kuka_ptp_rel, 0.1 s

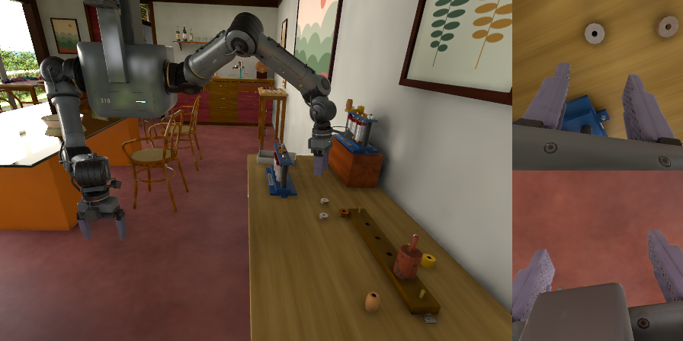R joints 21 -10 -40 84 21 -108 21, 461 42 784, 0 0 -100, 0 -100 0, 94. L joints 125 34 112 88 45 24 19, 273 745 936, 6 9 -99, 84 -54 0, 52. Torso joints 374. Base. Camera 1138 466 1303, -92 4 -40, 3 100 4

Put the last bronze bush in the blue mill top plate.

L: PTP_REL {A1 -1.38, A2 1.63, A3 3.54, A4 -4.45, A5 -3.20, A6 1.90, A7 6.74}
